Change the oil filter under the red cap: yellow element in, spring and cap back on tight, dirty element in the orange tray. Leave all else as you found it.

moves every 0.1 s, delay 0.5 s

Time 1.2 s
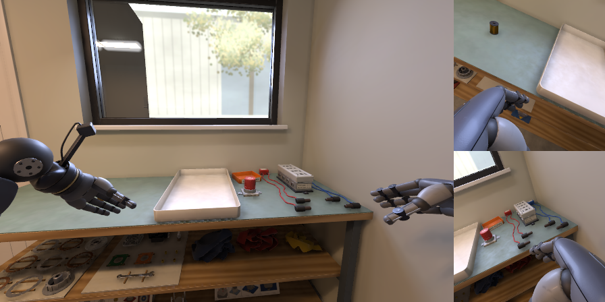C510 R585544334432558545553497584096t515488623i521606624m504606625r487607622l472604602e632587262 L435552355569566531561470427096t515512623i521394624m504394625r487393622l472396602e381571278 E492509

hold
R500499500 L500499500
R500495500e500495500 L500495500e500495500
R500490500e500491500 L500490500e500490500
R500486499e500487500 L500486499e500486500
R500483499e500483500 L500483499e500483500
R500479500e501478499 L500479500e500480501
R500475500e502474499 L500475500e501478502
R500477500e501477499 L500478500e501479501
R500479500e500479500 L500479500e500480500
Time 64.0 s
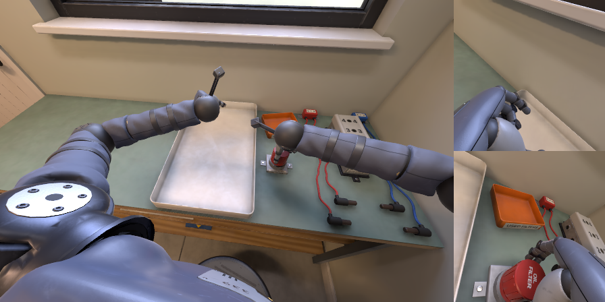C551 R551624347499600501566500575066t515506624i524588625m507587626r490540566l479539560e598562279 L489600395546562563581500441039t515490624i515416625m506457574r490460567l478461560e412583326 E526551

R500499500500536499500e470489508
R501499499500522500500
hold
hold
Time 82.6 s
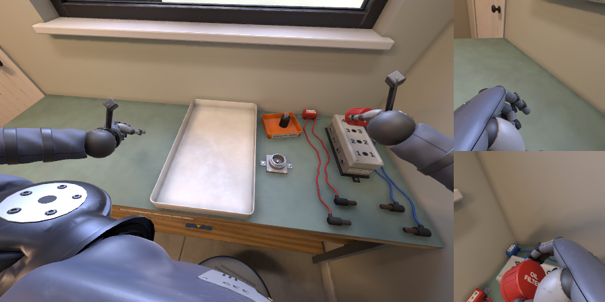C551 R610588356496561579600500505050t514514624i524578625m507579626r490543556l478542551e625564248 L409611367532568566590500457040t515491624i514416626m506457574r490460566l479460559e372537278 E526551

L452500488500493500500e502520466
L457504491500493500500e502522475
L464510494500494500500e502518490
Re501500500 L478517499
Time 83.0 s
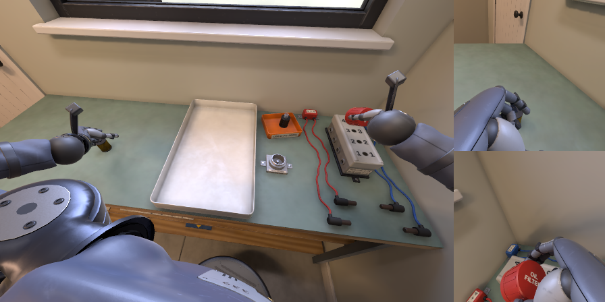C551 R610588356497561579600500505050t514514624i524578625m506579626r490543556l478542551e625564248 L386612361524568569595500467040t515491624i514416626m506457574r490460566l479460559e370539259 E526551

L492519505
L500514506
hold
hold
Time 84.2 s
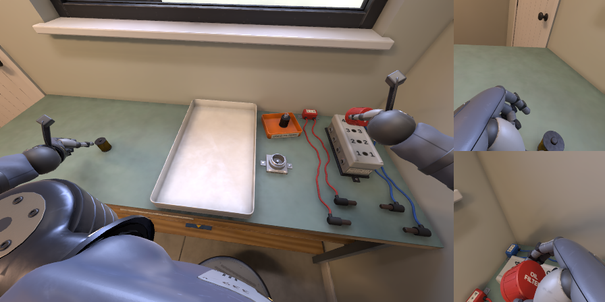C551 R610588357497561579600500504050t515514624i523578625m506579626r490543556l478542551e625563248 L362620358515568572598500479040t515491624i514415626m506457574r490460566l479460559e370553247 E526551

L504513513e500506518
L502509510
L501504505
hold
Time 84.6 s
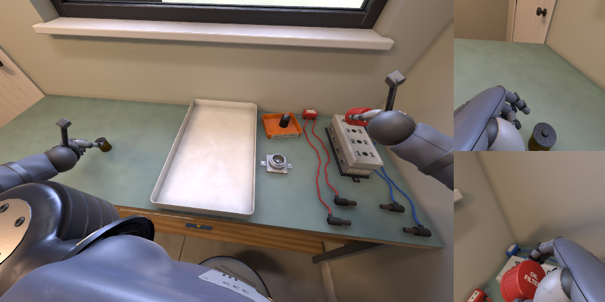C551 R610588356497561579600500504050t515514624i523578625m506579626r490543556l478542551e625563248 L365628364515568572598500480040t515491624i514415626m506457574r490460566l479460559e370561252 E526551

L500500499
hold
hold
hold
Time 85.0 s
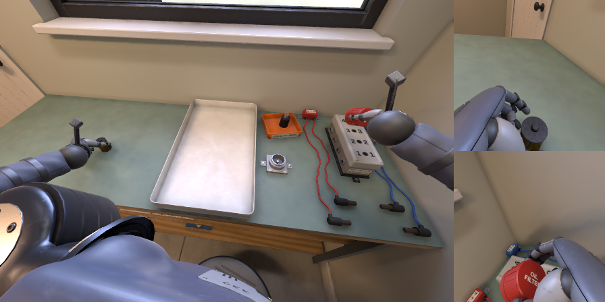C551 R610589356497561579600500504050t515514624i523578625m506579626r490543556l478542551e625563248 L366633369515568571598500480040t515491624i514415626m506457574r490460566l479460559e370564260 E526551

Lt500495500i500504500
hold
Li500504500
Lt500496500i500505500
Li500505500
Lt500497500i500505500
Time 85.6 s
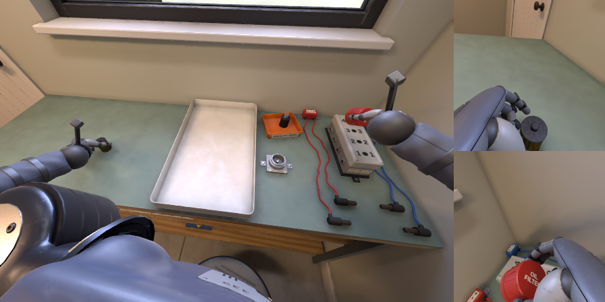C551 R610588356497561579600500504050t515514624i523578625m506579626r490543556l478542551e625563248 L366633369515569571598500480040t515491624i514415626m506457574r490460566l479460559e370565260 E526551

Lt500496500i500506500
Lt500496500i500506500
Lt500496500i500506500
Lt500496500i500506500
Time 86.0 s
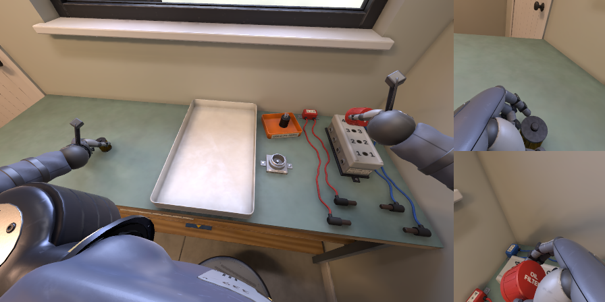C551 R610588356497561579600500504050t515514624i523578625m506579626r490543556l478542551e625563248 L366633369515569571598500480033t515486624i515420626m506457574r490460566l479460559e370565260 E526551

Li501505499
Lt501490498i502510497m500500498r500500498l500500499
Lt501484497i502516496m500500497r500500497l500500497
Lt502482496i502517496m500500497
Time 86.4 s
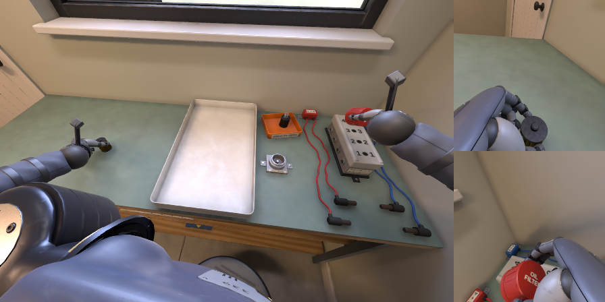C551 R610588356497561579600500504050t515514624i523578625m506579626r490543556l478542551e625563248 L366633369515569571598500480025t515482624i515427626m506457574r490460566l479460559e370565260 E526551

L500495500t502482496i502517496m500500497r500500497
L500486500m500500497r500500497l501499498
L500476499i502518495m500500497l501499498
L500466499m500500497r500500497l501499498
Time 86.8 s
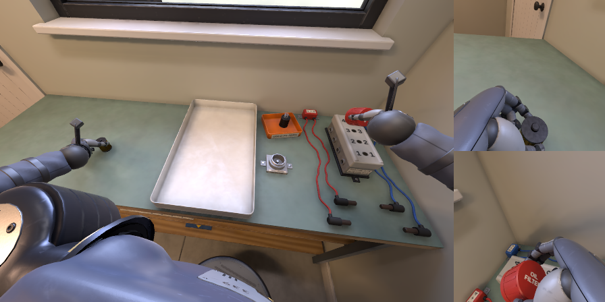C551 R610588356497561579600500504050t515514624i523578625m506579626r490543556l478542551e625563248 L366633369515569571598500480023t515481625i515430625m506457574r490460566l479460559e370565260 E526551

L508463501500501500500m500500497l500500498
L523467503500503500500m500500497r500499497l500500498
L537477504501505500500
L547489506501506500500m500499498r500499498l500499498
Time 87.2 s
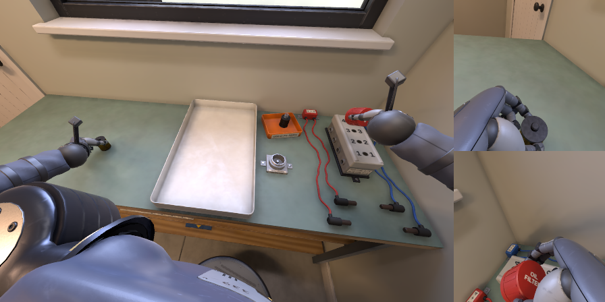C551 R610588356497561579600500504050t515514624i523578625m506579626r490543556l478542551e625563248 L367630369515569571598500480021t515480624i515430625m507456569r490460562l479460556e370563260 E526551

L552497507500506500500
L553501507500507500500t501483496m500499498r499499499
L553501507500507500500
L553500506500507500500
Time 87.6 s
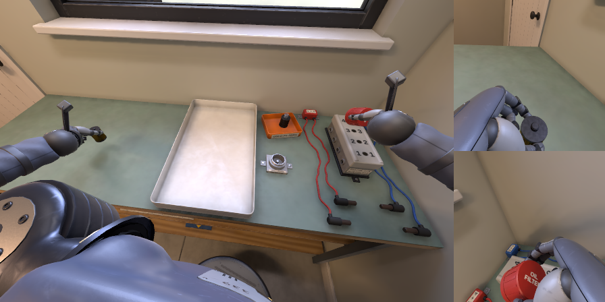C551 R610588357497561579600500504050t515514624i523578625m506579626r490543556l478542551e625563248 L371616370516569571597500478021t515480624i514430625m507456566r490460559l479459553e369558257 E526551

L553499506500507500500r500499499
L553500506500507500500
L553500507500507499500
L553500507500507499500
